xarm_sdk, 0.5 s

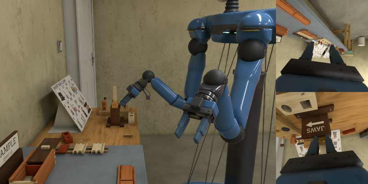R 521 -314 134, 66 -20 -72, 28 96 -1, 25. L 543 483 246, 66 39 -64, -50 87 1, 52. Base. Camera 911 1090 540, -32 -92 -23, -94 33 0
right.set_servo_cartesian([520.6, -314.5, 133.9, -179.6, 43.8, 163.8])
right.set_gripper_position(223)
left.set_servo_cartesian([542.9, 483.4, 245.6, 179.5, 50.1, -150.5])
left.set_gripper_position(468)
base.move(0.0, 0.0, 0.0)

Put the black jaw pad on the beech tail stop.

right.set_servo_cartesian([467.7, -384.7, 137.9, -179.3, 45.6, 159.7])
left.set_servo_cartesian([542.7, 483.3, 245.8, 179.5, 50.1, -150.5])
